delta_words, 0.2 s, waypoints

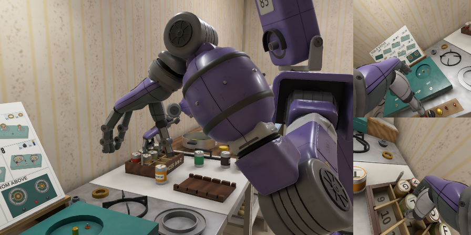R -112 376 1192, 1 100 0, -98 1 -22, 25, tips 16 19 124, 15 74 125, 7 45 63, -10 43 55. L -69 146 499, 0 100 0, 93 0 -36, 96, tips 15 12 123, 21 -106 124, 4 -106 125, -13 -107 122. Base. Camera 1292, 0 17 98, 100 1 0

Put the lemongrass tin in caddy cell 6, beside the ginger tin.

R down 1 tipaway 0 close 14t499500500i500499500m500500500r500500500 L down 1 B500500500
